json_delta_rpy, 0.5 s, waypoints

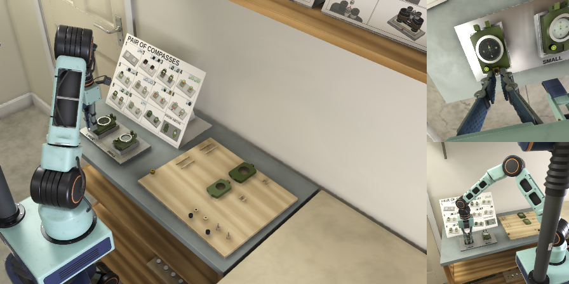R 347 403 71, -1 2 -100, 2 -100 -2, 12. Base. Camera -271 -859 1147, 53 54 -65, 72 -69 2

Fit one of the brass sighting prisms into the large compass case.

{"arm": {"position": {"x": -2.5, "y": 2.0, "z": -2.5}, "rotation": {"roll": -0.7, "pitch": 0.5, "yaw": 1.1}, "grip": 0.06}, "base": {"forward": -0.2, "left": -0.1, "turn_left": 0.0}}
